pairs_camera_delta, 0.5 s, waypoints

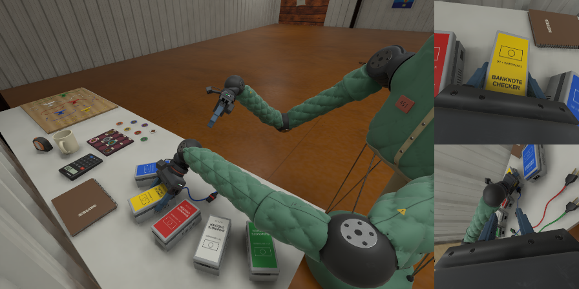R -20 -88 814, -45 80 -39, -26 30 92, 40. L -216 190 716, -60 80 5, -57 -47 67, 70. Camera 1409, -3 -81 -59

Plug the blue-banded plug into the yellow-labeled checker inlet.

R: position x=+11 y=-18 z=+5 rotation rx=+12.0 ry=-6.7 rz=+5.7 | L: position x=+1 y=+2 z=+2 rotation rx=-0.2 ry=+0.1 rz=+0.1 grip=-10
